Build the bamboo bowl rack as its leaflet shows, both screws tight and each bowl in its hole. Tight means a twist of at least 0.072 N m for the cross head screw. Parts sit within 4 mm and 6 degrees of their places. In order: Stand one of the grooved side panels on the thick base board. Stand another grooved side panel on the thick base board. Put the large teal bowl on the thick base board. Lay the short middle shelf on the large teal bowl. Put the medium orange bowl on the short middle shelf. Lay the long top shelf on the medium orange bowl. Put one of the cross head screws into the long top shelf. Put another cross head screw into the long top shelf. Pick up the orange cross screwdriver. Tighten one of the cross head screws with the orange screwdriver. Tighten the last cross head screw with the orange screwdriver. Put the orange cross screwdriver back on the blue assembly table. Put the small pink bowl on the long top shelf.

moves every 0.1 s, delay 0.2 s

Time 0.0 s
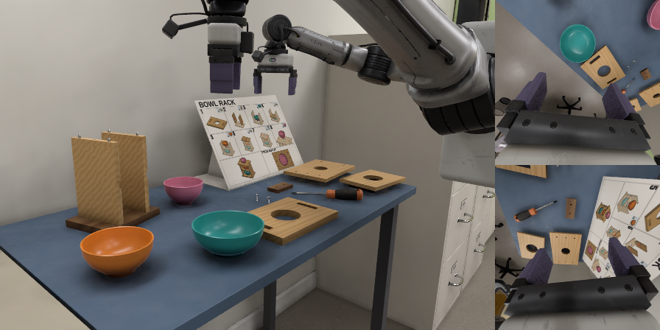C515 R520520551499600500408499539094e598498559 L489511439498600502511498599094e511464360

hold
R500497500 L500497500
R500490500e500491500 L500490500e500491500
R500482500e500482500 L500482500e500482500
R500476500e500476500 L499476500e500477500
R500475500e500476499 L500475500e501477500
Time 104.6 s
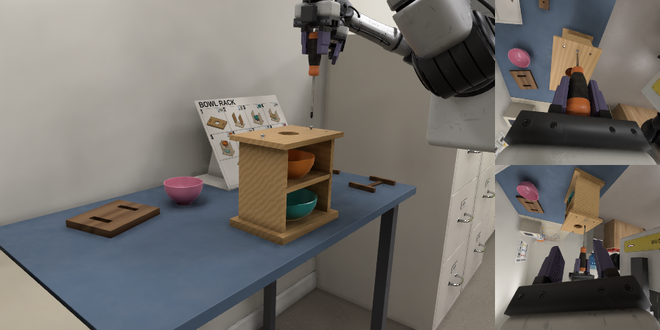C515 R556494552469574440595521476050e646487593 L540493498499600500578500437029e525419423

L499512500
L500509500
L500508500
L500507500500503500500
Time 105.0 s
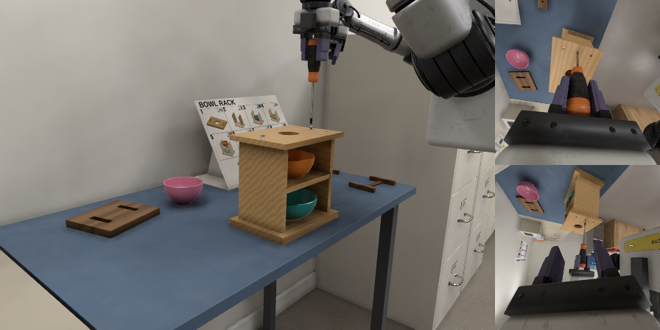C515 R556494552469574440595521476050e646487593 L539497498500600500578500437029e524420424

L499505500500522500500
L499505500500543500500e479516499
L499505499501554500500e476520499
L499505499501556500500e475522500
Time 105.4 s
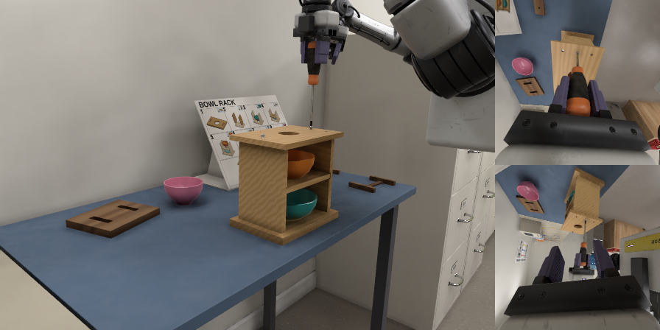C515 R556494552469574440595521476050e646487593 L539498498500600499562500422029e522422425

L499505500500556500500e476523502
L499505500500556500500e479523504
L500505501500555500500
L501505500500555501500
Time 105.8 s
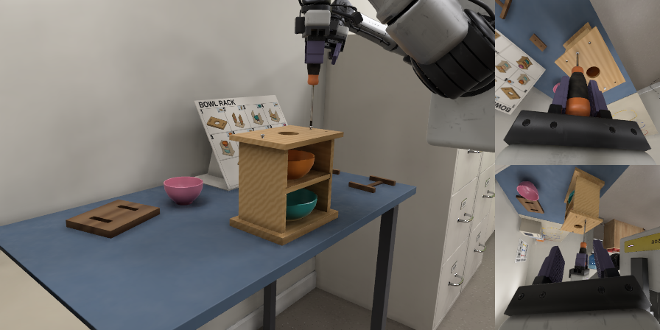C515 R556494552469574440595521476050e646487593 L539498498500600500486500401029e512430424

L501504500500556501500e483522504
L500504500500556500500e485521503
L499504500500556500500e486521504
L499504500500556500500e487521504
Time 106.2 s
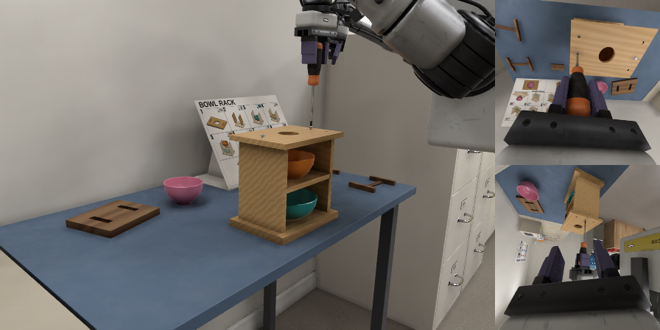C515 R556494552469574440595521476050e646487593 L540498499500600500418500443029e504439426

L499504500500556500500e488521505
L499504500500556500500e489520505
L500504500500556501500e490519505
L500504500500556501500e491520506
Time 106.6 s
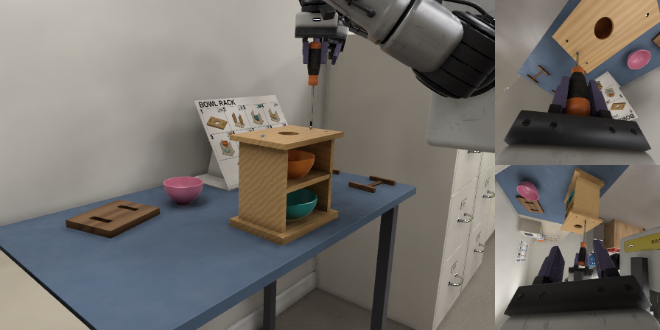C515 R556494552469574440595521476050e646487593 L539498499500600500402500521029e499448428

L501504500500556501500e491520505
L499504500500555500500e492519505
L499504500500555500500e493518505
L499504500500556500500e493519505
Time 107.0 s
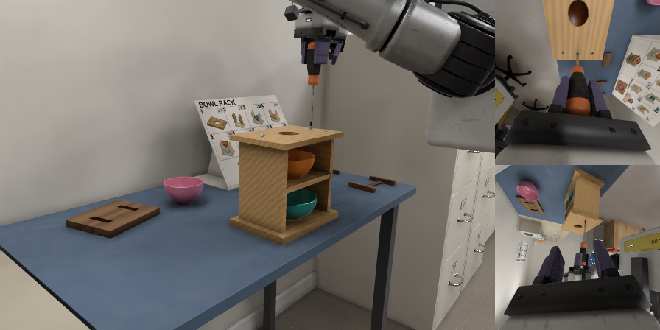C515 R556494552469574440595521476050e646487593 L540498499500600500448500586029e495455430

L500504499501556501500e494519505
L500504499501556501500e495518505
L499504500500556500500e495518505
L499504500500556500500e496518506
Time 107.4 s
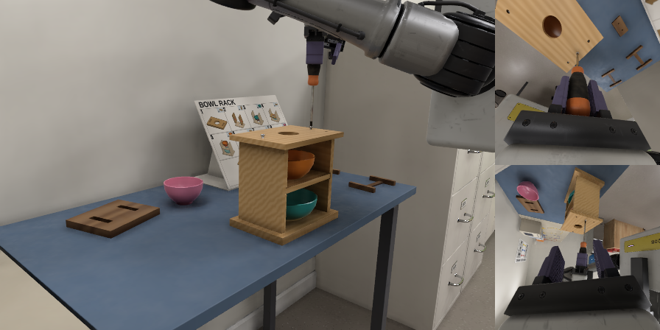C515 R556494552469574440595521476050e646487593 L540498498500600500527500596029e493462432

L500504500500556501500e496518506
L500504501500552501500e498510504
L499504501500533500500e499503500
hold
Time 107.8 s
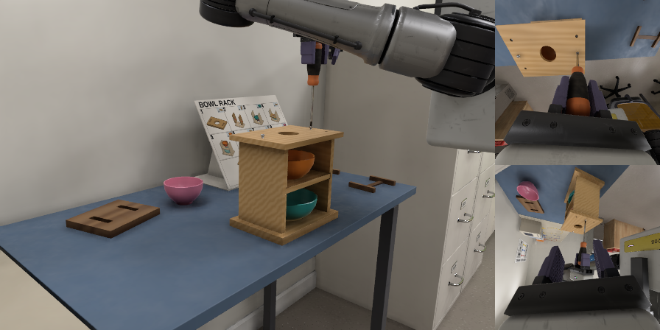C515 R556494552469574440595521476050e646487593 L540498498500600500589500546029e491469435

hold
hold
L500499500
L500495499501497501500
L501494499501477501500
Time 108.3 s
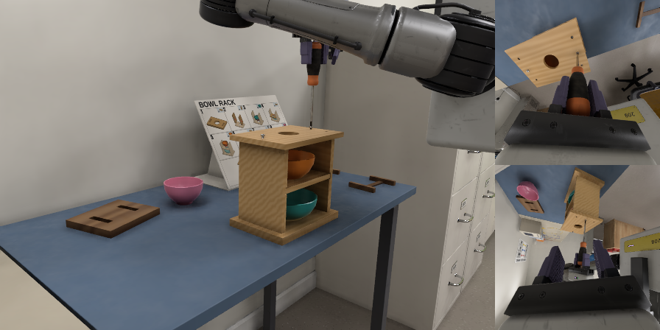C515 R556494552469574440595521476050e646487593 L539498498501600500596500528029e491470435

L500497500500456500500
L500499500500447500500e504483494
L500499501500445500500
L500500500500444500500e505481494
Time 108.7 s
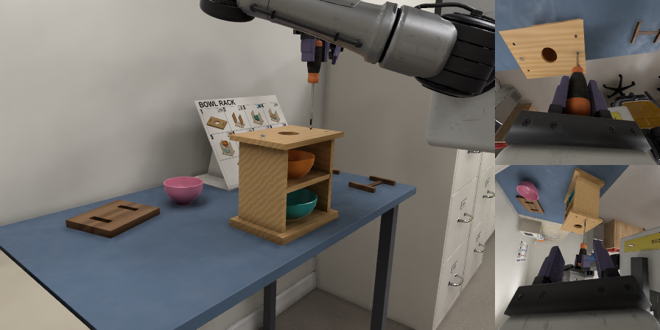C515 R556494552469574440595521476050e646487593 L540497498500600500587500549029e492467434

L500500500500444500500
L499499501500444500500
L500500501500445500500e507482494
L500500500500444500500
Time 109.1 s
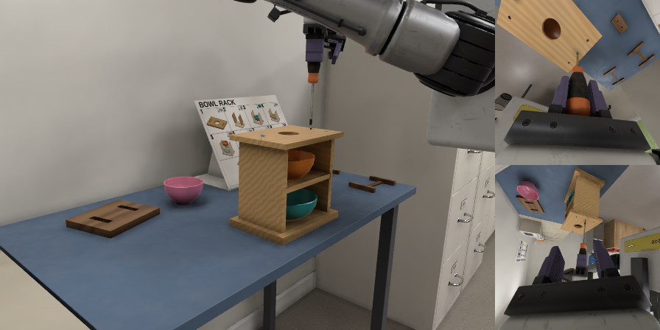C515 R556493552469574440595521476050e646487593 L540497498500600500523500597029e494459431

L500499500500444500500e508481493
L499499500500444500500
L499499501500444500500e510480494
L500500499501444500500
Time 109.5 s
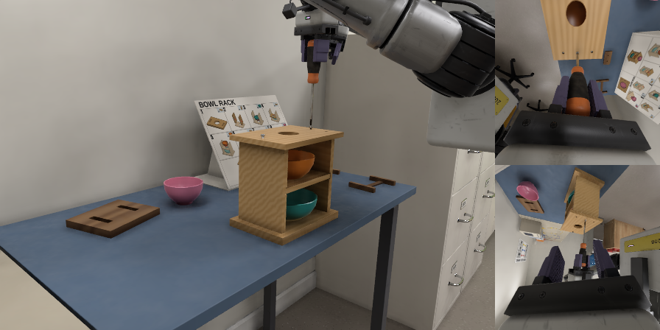C515 R556494552469574440595521476050e646487593 L540497499500600500436500577029e497451429

L500500498501445500500
L500500500500445500500e513480496
L501500500500444500500
L500499500500444500500e517478496
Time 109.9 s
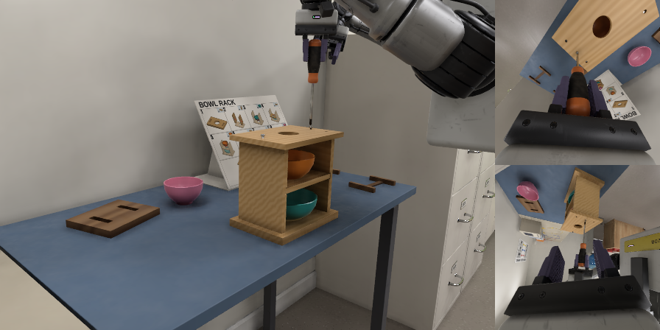C515 R556494552469574440595521476050e646487593 L539497498500600501400500505029e501444426

L500499500500444500500
L500499500500444500500e518478497
L500500501500444500500
L500500501500445500500e522478498
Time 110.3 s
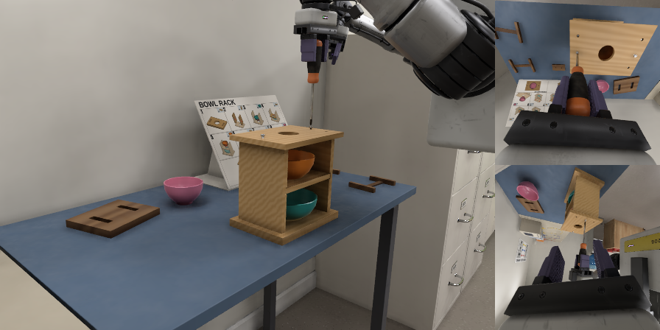C515 R556494552469574440595521476050e646487593 L539497498500600500429500429029e508434425

L500500499501445500500
L500499498501444500500e516486498
L500500500500448500500
L500504500500467500500
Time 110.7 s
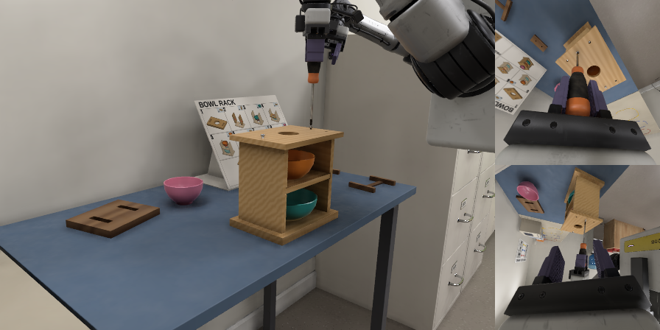C515 R556494552469574440595521476050e646487593 L539497498500600500504500400029e517425424

L500508500500492500500
L500506500500521500500
L499505500500544500500
L499505500500555500500
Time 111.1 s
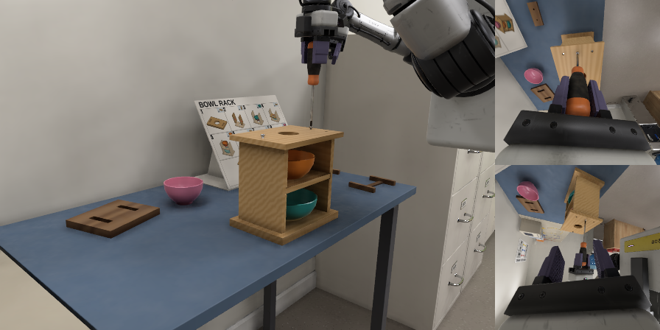C515 R556493552469574440595521476050e646487593 L539498498500600500550500413029e521422424

L499504500500556500500e477523502
L499504500500557500500e481521503
L501504500500557501500e481522503
L501504500500557501500e482523504
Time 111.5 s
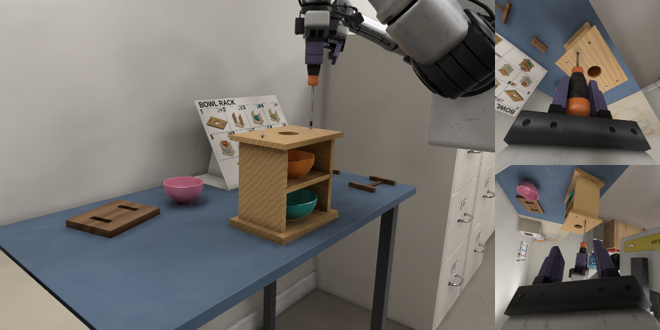C515 R556494552469574440595521476050e646487593 L539498498500600500481500402029e511431425

L499504500500557500500e483522504
L499504500500557500500e484522504
L499504500500557500500e486522505
L500504500500557501500e488522505
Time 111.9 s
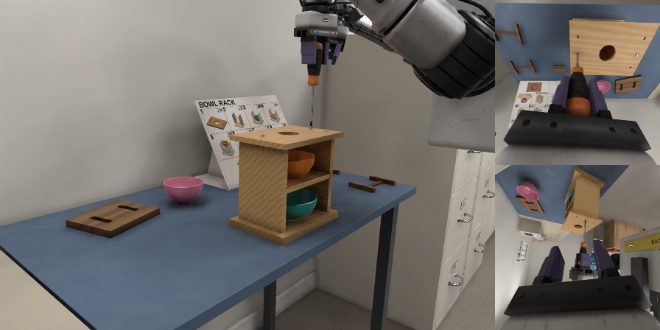C515 R556494552469574440595521476050e646487593 L540498498500600500421500439029e504440426

L499504500500557500500e488521505
L499504500500557500500e489521505
L500504500500556501500e490520506
L500504500500557501500e491521506
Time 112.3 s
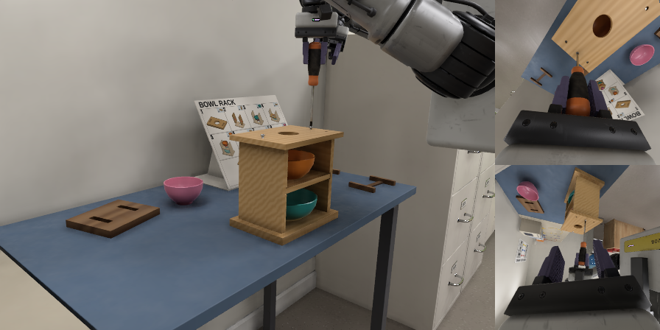C515 R556494552469574440595521476050e646487593 L540498498500600500402500518029e499448428

L499504501500557500500e492517504
L499504500500557500500e495513503
L500504499501557501500e495513503
L500504499501557501500e494517504
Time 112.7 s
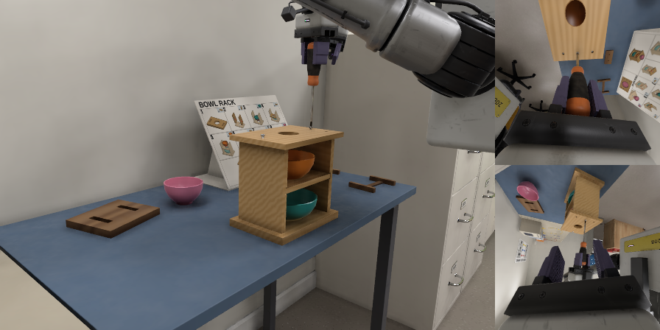C515 R556494552469574440595521476050e646487593 L540498499500600500455501589029e495456430

L499504501500557500500e493519505
L498504500500557500500e494519506
L498504499501557500500e494519504
L500504499501557501500e495519505
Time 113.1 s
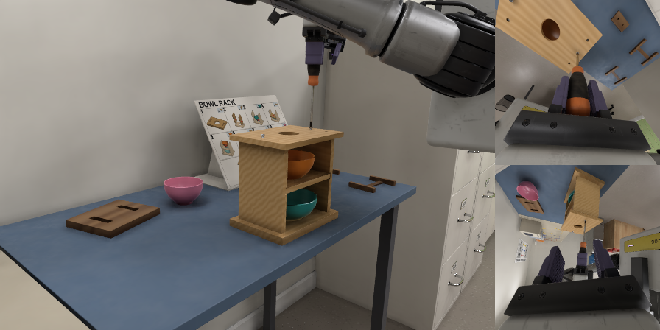C515 R556494552469574440595521476050e646487593 L540498498500600500536500593029e493461432

L500504501500553501500e497517507
L500504501500533501500
L499504501500513500500
hold
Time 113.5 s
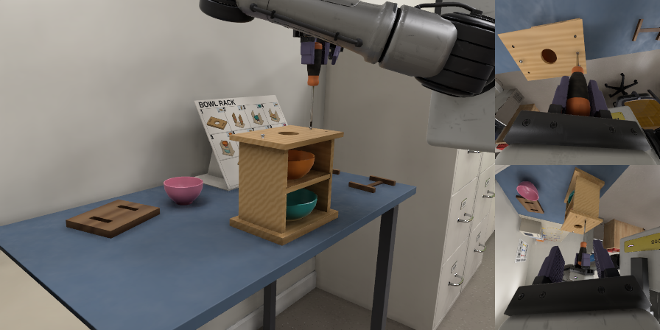C515 R556494552469574440595521476050e646487593 L540499498500600500592500539029e492468434

hold
L500499499501501501500
L500495499501497501500
L501494499501477501500
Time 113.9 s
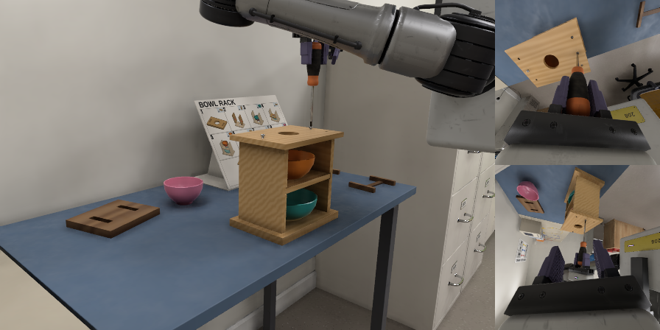C515 R556494552469574440595521476050e646487593 L539499499500600499596500528029e491469435

L499497501500456500500e503485495
L500499501500447500500
L500499501500444500500
L500500500500444500500e505483494
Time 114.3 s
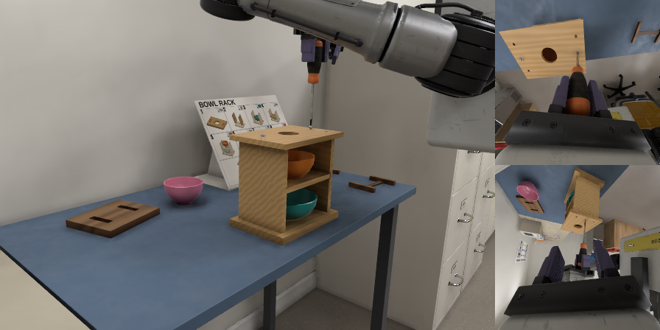C515 R556493552469574440595521476050e646487593 L540497498500600500582500557029e492466433

L500500500500444500500
L500499499501445500500e506482493
L500499499501445500500
L499500501500444500500e507481493
